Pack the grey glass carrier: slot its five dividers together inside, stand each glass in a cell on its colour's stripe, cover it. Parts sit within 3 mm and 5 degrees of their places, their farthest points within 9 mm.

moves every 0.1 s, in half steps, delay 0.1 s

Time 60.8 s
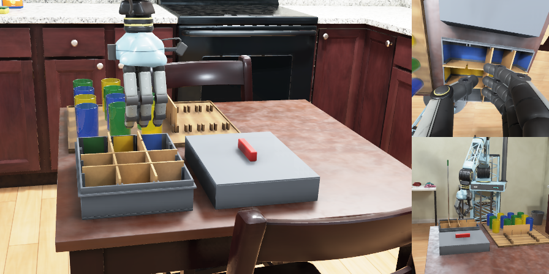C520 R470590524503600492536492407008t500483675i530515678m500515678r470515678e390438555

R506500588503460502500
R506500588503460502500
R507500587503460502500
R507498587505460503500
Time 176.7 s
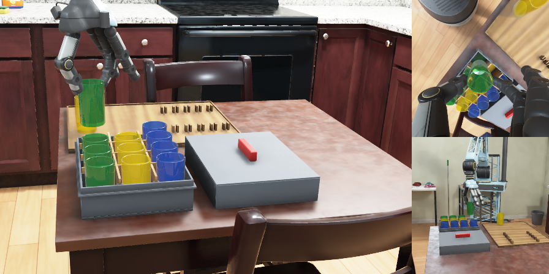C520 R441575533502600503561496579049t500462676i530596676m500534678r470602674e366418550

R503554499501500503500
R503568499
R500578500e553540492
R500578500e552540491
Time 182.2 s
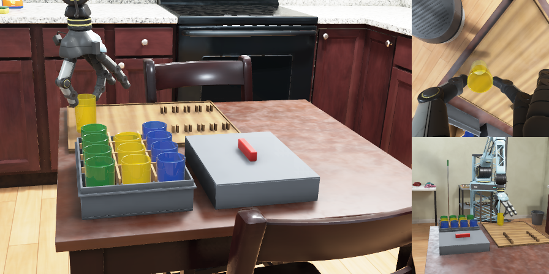C520 R423601593502600503562496579049t500462676i530620661m500534678r470619661e372426583

R498440499i500492506r500493505
R500416500t500514497i500492506r500492505e434454495
R502404497500498500500i500492505m500479494r500492505e426450492
R502406494500496500500i500492505r500493504
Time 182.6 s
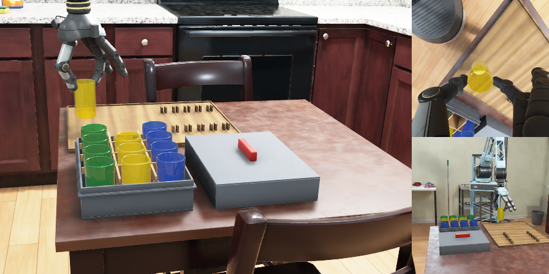C520 R423588593502600503561496579048t500463676i530611668m500534678r470610667e364420582

R514422476500496500500i500492505r500495504
R526438453500496500500i500492504r500495503
R543460428499494502500r500494503
R550476413499494502500i500496502r500493504
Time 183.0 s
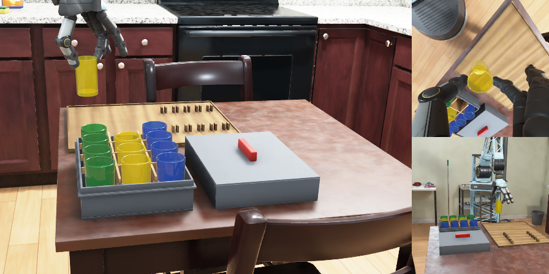C520 R427573587503600504559495581048t500463676i530601674m500534678r470603672e353413577

R557490406500494500500i500495502
R557496403500494500500r500496503
R557500403498494499500r500496502
R559500404498494499500
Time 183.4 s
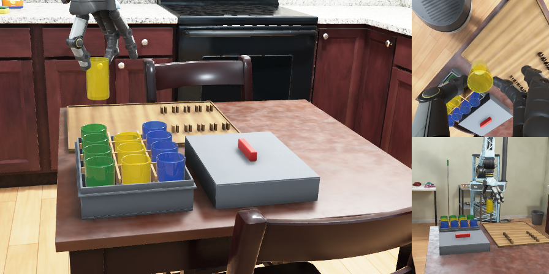C520 R438571568502600504555496583048t500463676i530595676m500534678r470597675e359414568

R556500405
R557500403500496500500e540524464
R554506408500494500500
R551512416
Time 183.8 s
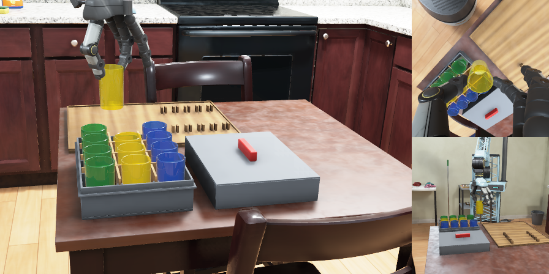C520 R450571549501600504552496585048t500463676i530595676m500534678r470595676e367419560

R538518436498498499500
R525520459
R509516482
hold
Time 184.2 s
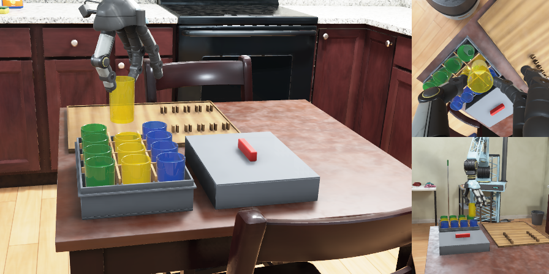C520 R457575537501600504551496586048t500463676i530595676m500534678r470595676e375424554

hold
R499500502
hold
hold
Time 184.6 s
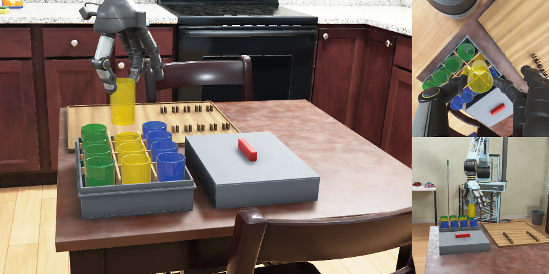C520 R457575537502600503551496586048t500463676i530595676m500534678r470595676e375425554

R502512501
R503530499
R503554499502500501500
R503568499
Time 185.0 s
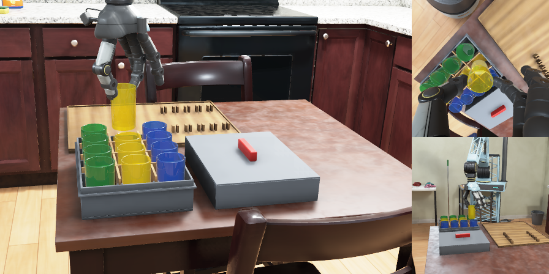C520 R458580537502600503551496586048t500463676i530595676m500534678r470595676e377426554

R500576500
R500576500
R497564501e535536497
R500550500e527528499
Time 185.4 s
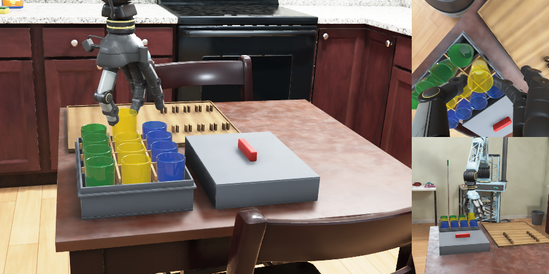C520 R458595537501600504551496586048t500463676i530595676m500534678r470595676e386434551

R500534500e518520498
R500522500e512512496
Re506506499
hold
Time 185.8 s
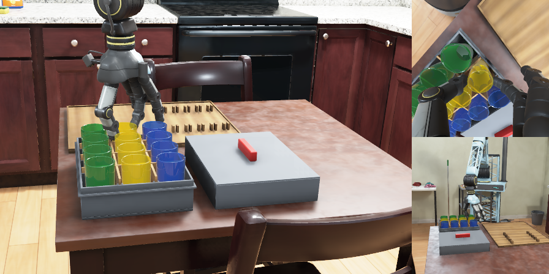C520 R458602537501600504551496586048t500463676i530595676m500534678r470595676e390438551

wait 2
R498502499t500507499m500489498
Rt500501500m500499500
Rt500499500m500501500
Rt500499500
Rt500499500
R500498500t500498500m500500499
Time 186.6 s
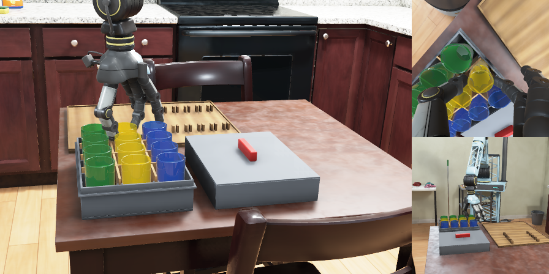C520 R458602537501600504551496586052t500462676i530595676m500537678r470595676e390438551

R500484500t500494500i500502499m500504500r500502499
R500466500t500490500i500515492m500509500r500515492
R506448499t500493500i500517491r500517491
R518442498500504500500i500516490m500504500r500516490
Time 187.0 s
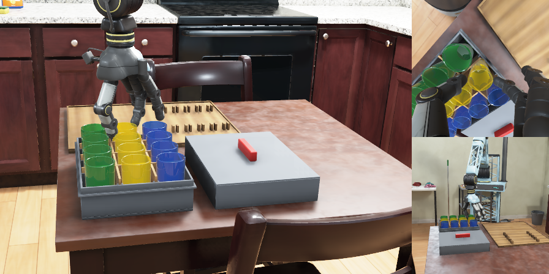C520 R458599537501600504551496586061t500457676i530599674m500541678r470599674e389437551

R547450495500512500500t500499500i500515489r500515489
R572468493502522501500i500513490r500513490
R594486488502530501500
R605498486500534500500i500505496r500505496e552556520
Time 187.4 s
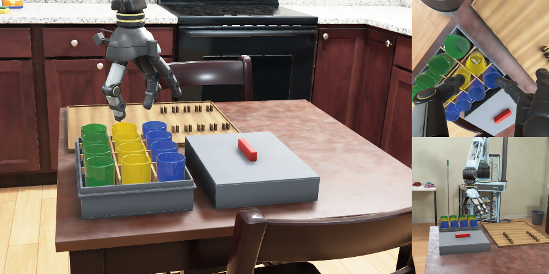C520 R466589536502600504557496582068t500453676i530620661m500545678r470619661e387435553

R610502486498536499500
R611502487498536499500
R613502486499536497500
R611504485499536497500
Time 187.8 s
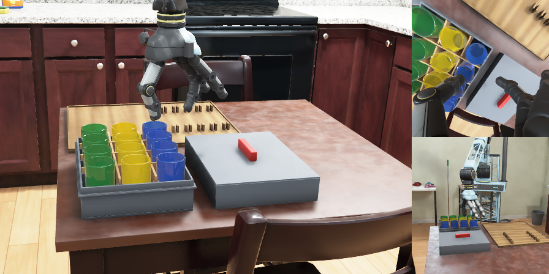C520 R488589534502600503576496565068t500453676i530625657m500545678r470624657e398448556

R610504486499536497500
R610504486499536497500
R605502486499536497500
R595502486501532498500
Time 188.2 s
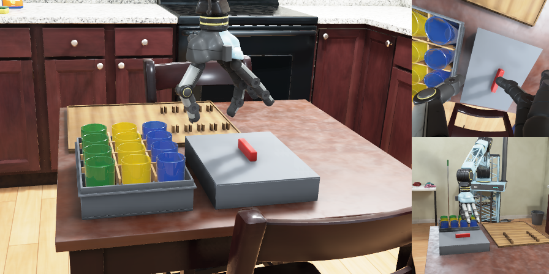C520 R511589531503600502590496544068t500453676i530625657m500545678r470624657e409466556

R574502489499524497500
R552502491499516497500
R526500498499508497500
hold
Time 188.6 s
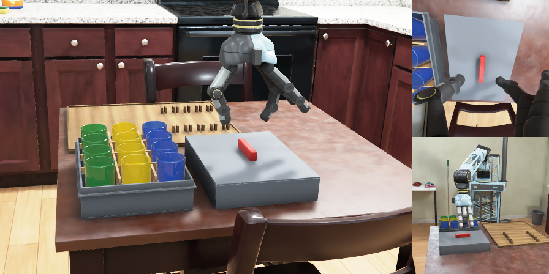C520 R526590529503600501596497527068t500453676i530625657m500545678r470624657e417483553

hold
R500500500501500498500
hold
R501504498t500503500m500497500
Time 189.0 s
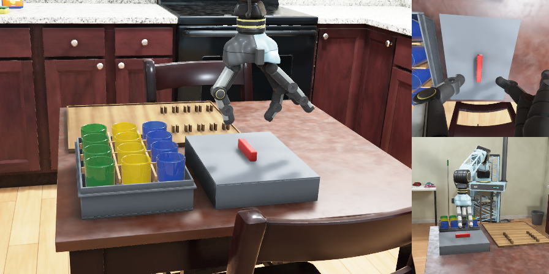C520 R527590529504600501597496526068t500453676i530625657m500545678r470624657e417484553

R498508499t500505500m500495500e502506508
R498518499
R499528502t500505500m500495500
R499534502t500505500m500495500
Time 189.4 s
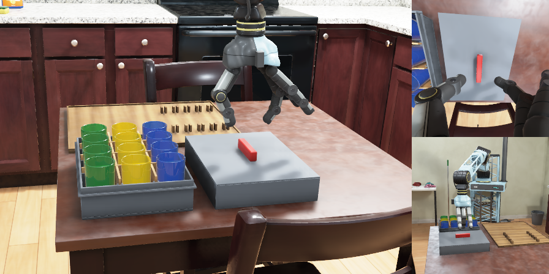C520 R527592529504600501597495526061t500457676i530625657m500541678r470624657e417486553

R500536500t500505500m500495500
R500536500t500505500m500495500
R500532500t500505500m500495500
R497526501t500505500m500495500
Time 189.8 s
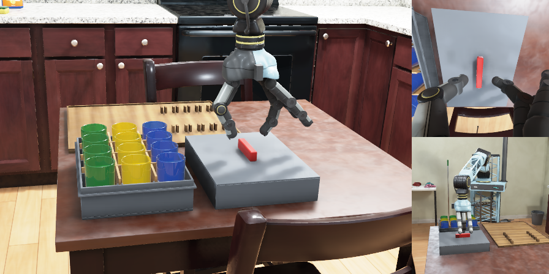C520 R527599529504600501597496526050t500462676i530625657m500535678r470624657e419489553

R499518502t500505500m500495500
R500514500t500505500m500495500
R500512500t500505500m500495500
R498512499t500505500m500495500
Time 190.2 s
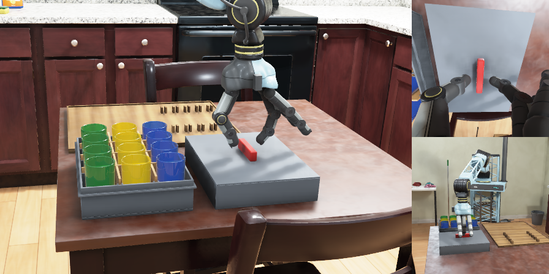C520 R527603529504600501597496526039t500467676i530625657m500529678r470624657e419492553

R500512500t500505500m500495500
R500514500t500505500m500495500
R500512500t500505500m500495500
R500508500t500505500m500495500
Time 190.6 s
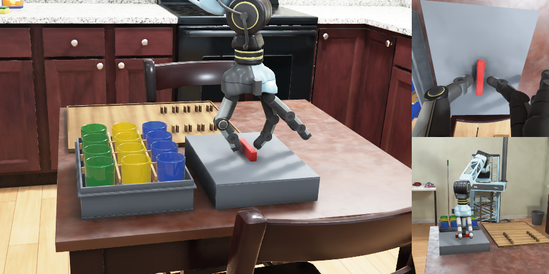C520 R527606529504600501597496526027t500473676i530625657m500523678r470624657e420493553

R500504500t500505500m500495500
Rt500505500m500495500
Rt500505500m500495500
Rt500505500m500495500
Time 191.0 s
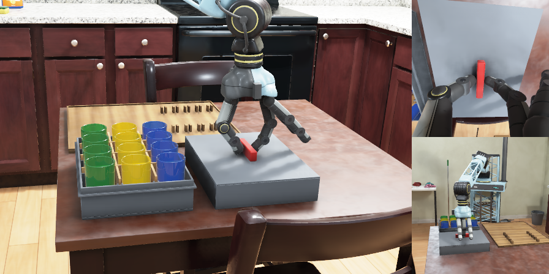C520 R527608529504600501597496526016t500479676i530625657m500518678r470624657e420494553

Rt500502499m500495498
Rt500509496i500495504m500485493r500495504
Rt500516493i500493506m500475488r500493506
Rt500518492i500493506m500473486r500492506
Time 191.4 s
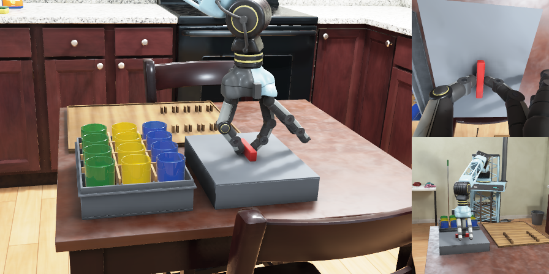C520 R527608529504600501597495526011t500481676i530622659m500515678r470622659e420494553

Rt500518492i500492506m500473486r500492506
R500490500i500492506m500473487r500492506
R500476500i500492506r500492505
R500454500i500492505r500492505
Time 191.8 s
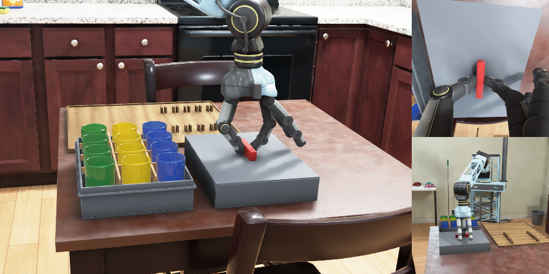C520 R527607529504600501597496526010t500482675i530613666m500515677r470612667e420494553

R498432499i500492505r500492505
R498412499i500492505r500492505
R498398499i500492504r500492504
R496404499i500495503r500493504
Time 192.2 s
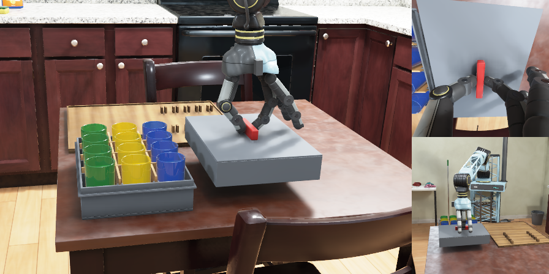C520 R527593529505600501597495525010t500482675i530603673m500515677r470602673e418486553

R494420498i500497502r500494503
R479442496i500497501
R456460490i500499500e473436516
R429474484
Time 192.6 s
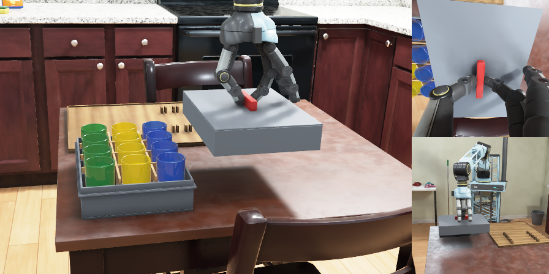C520 R524578528505600501597495526010t500482675i530597675m500515677r470595676e414476553

R409486478i500497501
R396494472
R390498470
R391498473
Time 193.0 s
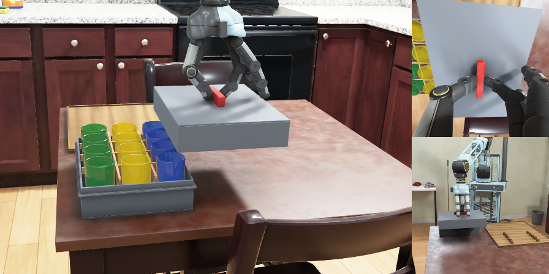C520 R506576523505600502597495525010t500482675i530595676m500515677r470595676e405458556

R391498473e448428502
R389498472
R389498472
R397498475
